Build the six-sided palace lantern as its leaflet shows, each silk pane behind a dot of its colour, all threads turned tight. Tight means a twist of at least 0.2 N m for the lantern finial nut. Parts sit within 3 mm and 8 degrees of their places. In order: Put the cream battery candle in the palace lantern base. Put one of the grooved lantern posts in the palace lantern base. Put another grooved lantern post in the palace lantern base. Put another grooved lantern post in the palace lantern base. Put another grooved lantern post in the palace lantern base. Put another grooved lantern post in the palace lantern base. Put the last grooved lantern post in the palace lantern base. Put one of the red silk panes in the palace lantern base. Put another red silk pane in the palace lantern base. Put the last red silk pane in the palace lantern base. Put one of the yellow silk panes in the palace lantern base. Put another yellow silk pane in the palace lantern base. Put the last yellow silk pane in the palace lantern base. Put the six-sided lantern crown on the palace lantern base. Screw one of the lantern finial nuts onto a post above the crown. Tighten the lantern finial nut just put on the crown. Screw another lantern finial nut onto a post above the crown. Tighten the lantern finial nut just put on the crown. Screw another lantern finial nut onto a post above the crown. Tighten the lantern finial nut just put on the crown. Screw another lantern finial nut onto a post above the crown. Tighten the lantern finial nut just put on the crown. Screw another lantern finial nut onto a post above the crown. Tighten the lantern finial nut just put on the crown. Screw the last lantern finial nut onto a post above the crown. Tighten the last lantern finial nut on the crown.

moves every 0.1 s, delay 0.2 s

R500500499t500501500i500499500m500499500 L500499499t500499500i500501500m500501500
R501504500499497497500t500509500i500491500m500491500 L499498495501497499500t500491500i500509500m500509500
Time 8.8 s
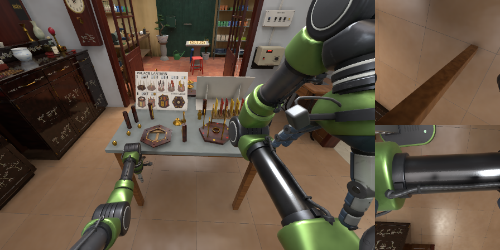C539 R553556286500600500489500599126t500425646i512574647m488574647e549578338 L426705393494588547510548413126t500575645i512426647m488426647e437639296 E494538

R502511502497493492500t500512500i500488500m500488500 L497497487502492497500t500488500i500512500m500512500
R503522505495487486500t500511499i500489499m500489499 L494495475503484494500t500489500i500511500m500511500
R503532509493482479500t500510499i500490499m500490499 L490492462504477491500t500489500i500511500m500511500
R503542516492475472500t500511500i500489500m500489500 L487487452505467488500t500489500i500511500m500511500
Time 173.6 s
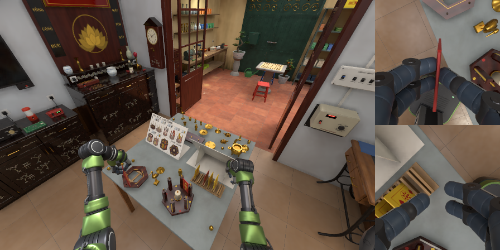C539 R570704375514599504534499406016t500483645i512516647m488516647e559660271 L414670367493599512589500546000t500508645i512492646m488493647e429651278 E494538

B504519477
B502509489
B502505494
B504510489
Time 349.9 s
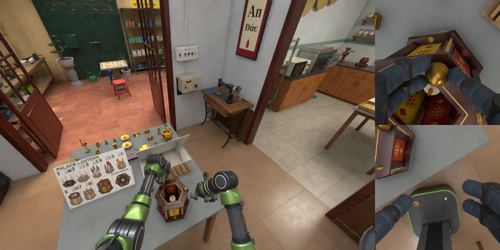C539 R520687337500599517600500502053t500464645i512535646m488534646e553664249 L462715377486598486566519572020t500520646i512485647m488482646e449647286 E494538

L501499497500570499500t500483494i500508497m500511497
L501499497499570499500t500483494i500510496m500510497
L500499496499570500500t500485494
L499499496499570500500m500511496
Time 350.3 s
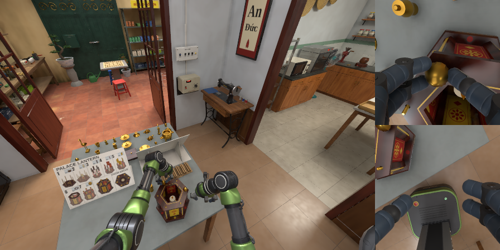C539 R520687337500599517600500502053t500464645i512535646m488534646e553664249 L462715377481598500598519500016t500518646i512485647m488484646e449644291 E494538

L498499496500570500500
L497498496499570500500
L497498497499570500500
L497498497499570500500
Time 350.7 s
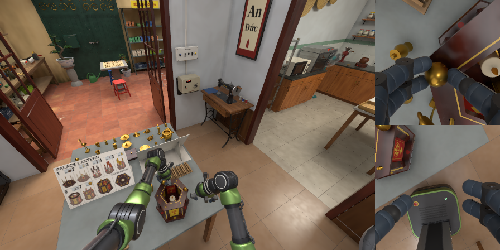C539 R520687337500599517600500502053t500464645i512535646m488534646e553664249 L462716376486598513572519434016t500518645i512486647m488484646e449640295 E494538

L496498498499570500500
L496498498500570501500
L496498499500570501500
L496499499500570501500
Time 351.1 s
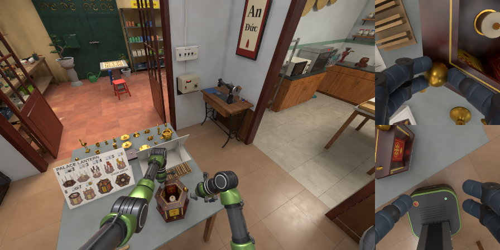C539 R520687337500599517600500502053t500464645i512535646m488534646e553664249 L462715376501598518498518402016t500518645i512486647m488484646e451636299 E494538

L496499500500571501500
L497499500500571501500
L497498501500570500500
L498499501500570500500
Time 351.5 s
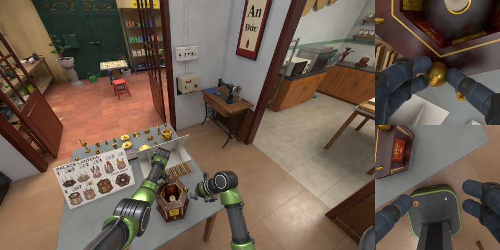C539 R520687337500599517600500502053t500464645i512535646m488534646e553664249 L461716376515598510419518445016t500517645i512485647m488484646e454639296 E494538

L498499501501570500500
L499499501501570500500
L499498501501570500500
L500498501501570500500
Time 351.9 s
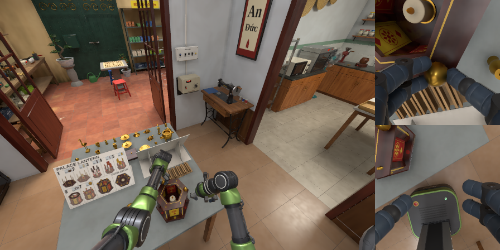C539 R520687337500599517600500502053t500464645i512535646m488534646e553664249 L461716376518598495405519524016t500517645i512485647m488484646e454644291 E494538

L500499501501570500500
L501499500501570500500
L501498500501566500500
L500498500501547500500
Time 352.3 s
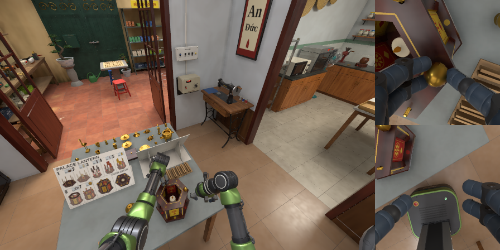C539 R520687337500599517600500502053t500464645i512535646m488534646e553664249 L461716377510598483446519582016t500517645i512485647m488483646e453647286 E494538

L500498499501524499500
hold
Lt500488495m500513495
hold
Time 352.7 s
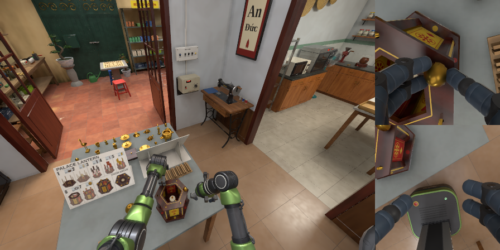C539 R520687337500599517600500502053t500464645i512535646m488534646e553664249 L461716377500598482494518598015t500517645i512485647m488483647e451648284 E494538

Lt500491497i500508497m500510497
L499498498500498500500t500497499i500503499m500503499
L500498498500495500500t500501500i500499500m500499500
L500498498500485500500t500502500i500498500m500498500
L499498498499474499500t500503500i500496500m500497500
